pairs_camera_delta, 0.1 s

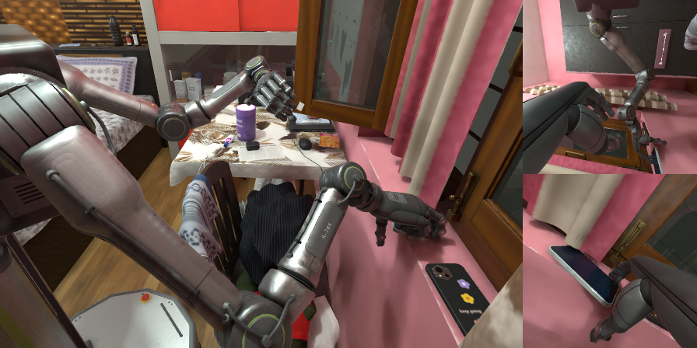R 351 149 693, 35 79 50, 94 -26 -24, 107, tips 18 -6 149, 28 122 148, 7 118 149, -12 48 79, -25 46 71. L 72 -160 787, 65 72 -26, 44 -7 89, 38, tips 18 -28 148, 25 -84 149, 5 -83 149, -15 -84 145, -33 -87 130. Camera 1400, 0 -84 -55

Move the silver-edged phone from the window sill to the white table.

R: position x=+8 y=-5 z=+4 rotation rx=+0.6 ry=+0.3 rz=+3.2 grip=-7 thumb thumb_x=+0 thumb_y=+2 thumb_z=+0 index index_x=+0 index_y=-8 index_z=+1 middle middle_x=+0 middle_y=-3 middle_z=+1 ring ring_x=+0 ring_y=+0 ring_z=+0 little little_x=+1 little_y=+0 little_z=-1 | L: position x=+0 y=+0 z=+0 rotation rx=+0.1 ry=+0.0 rz=+0.0 grip=-1 thumb thumb_x=+0 thumb_y=+0 thumb_z=+0 index index_x=+0 index_y=+0 index_z=+0 middle middle_x=+0 middle_y=+0 middle_z=+0 ring ring_x=+0 ring_y=+0 ring_z=+0 little little_x=+0 little_y=+0 little_z=+0
